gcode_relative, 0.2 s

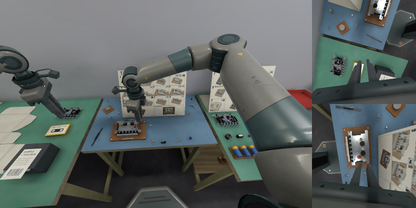R 508 64 87, 0 0 -100, 97 -23 0, 19. L 497 432 171, 0 0 -100, -92 -40 0, 20. Base. Camera 137 -2 559, 71 -5 -70, -7 -100 0

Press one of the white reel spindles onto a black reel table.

T1 G91 G1 X0.2 Y-31.5 Z-10.0 A0.2 B-0.2 C6.3 S19.3
T2 G91 G1 X0.0 Y-0.4 Z0.2
